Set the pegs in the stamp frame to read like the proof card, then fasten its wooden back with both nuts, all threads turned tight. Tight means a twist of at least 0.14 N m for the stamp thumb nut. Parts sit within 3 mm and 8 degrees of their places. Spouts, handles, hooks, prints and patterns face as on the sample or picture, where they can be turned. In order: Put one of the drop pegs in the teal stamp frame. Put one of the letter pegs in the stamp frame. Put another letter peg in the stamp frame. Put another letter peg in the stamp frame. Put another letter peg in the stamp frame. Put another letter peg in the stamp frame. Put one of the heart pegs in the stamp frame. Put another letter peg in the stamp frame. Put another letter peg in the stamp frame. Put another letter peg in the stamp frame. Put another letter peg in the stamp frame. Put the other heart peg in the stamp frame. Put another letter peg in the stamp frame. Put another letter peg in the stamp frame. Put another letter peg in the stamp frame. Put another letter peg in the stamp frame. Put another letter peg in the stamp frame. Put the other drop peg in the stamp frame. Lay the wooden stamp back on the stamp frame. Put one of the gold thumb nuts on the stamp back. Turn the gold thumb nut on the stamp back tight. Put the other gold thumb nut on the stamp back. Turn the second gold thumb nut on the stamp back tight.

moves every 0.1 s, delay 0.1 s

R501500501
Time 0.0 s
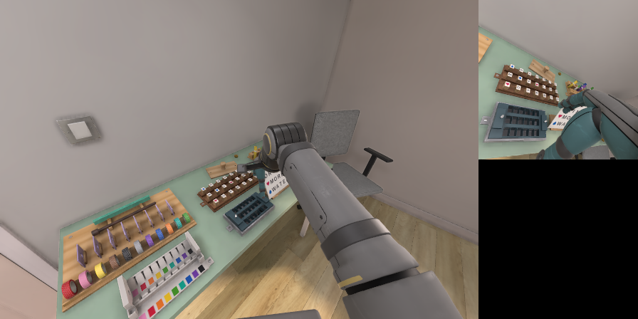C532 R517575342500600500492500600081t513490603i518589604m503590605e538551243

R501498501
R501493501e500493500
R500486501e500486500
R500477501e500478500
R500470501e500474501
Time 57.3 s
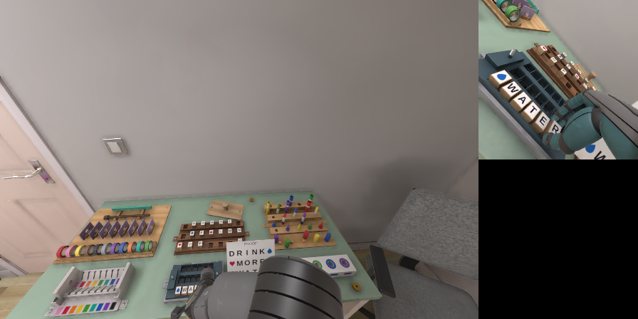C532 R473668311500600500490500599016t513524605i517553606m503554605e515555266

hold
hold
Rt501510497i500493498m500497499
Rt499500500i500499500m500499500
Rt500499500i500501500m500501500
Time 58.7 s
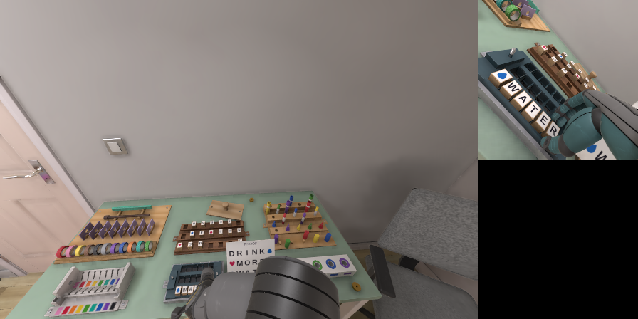C532 R473668311500600500490500599027t513519605i517559606m503559606e515555266

R499488502
R496485506
R488487515i500499500
R477491525
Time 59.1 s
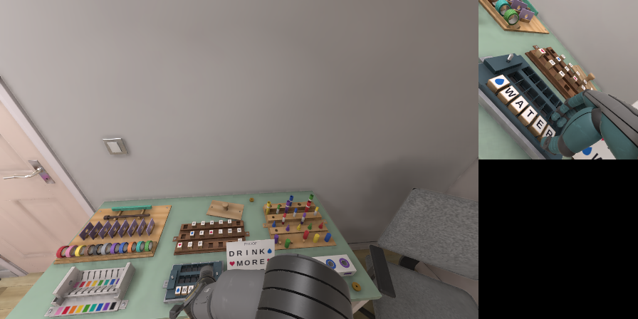C532 R472664312500600500490500599027t513519605i517559606m503559606e518554266

R466496536500501500500
R458498544t500501500
R453499549
R451499551500501501500
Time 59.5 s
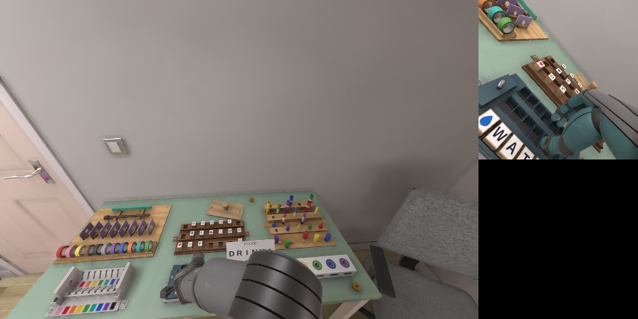C532 R462663322500600500491500600026t513520605i517559606m503559606e511556268

R451500552500501501500
R451500552
R454500548500501501500
R459501542
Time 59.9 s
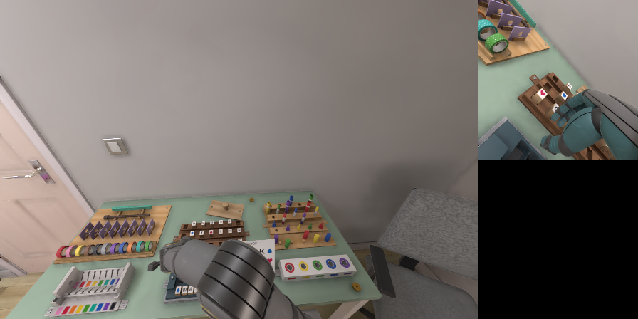C532 R444664340500600500492500600026t513520605i517559606m503559606e498566278

R469505532
R480511522
R490515512
R496516505
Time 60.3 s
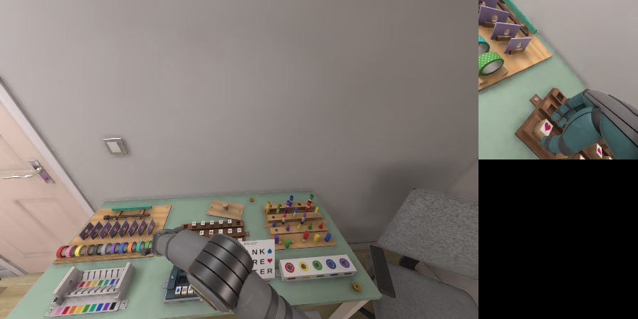C532 R436666348500600500492500600026t513520605i517559606m503559606e493572284

R499512502
hold
hold
hold
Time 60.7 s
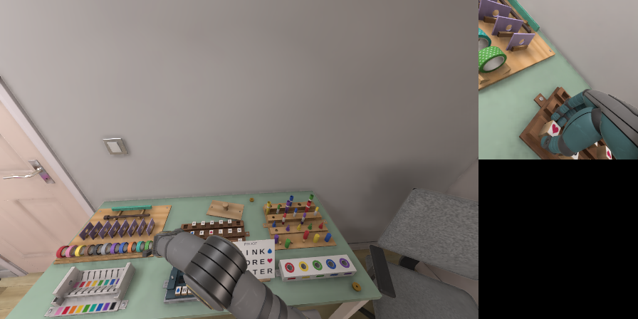C532 R435669349500600500492500600026t513520605i517559606m503559606e491576285

hold
Rt500503500i500496500m500497500
Rt500506500i500493500m500494500
Ri500493500
Rt500501500i500494500m500494500
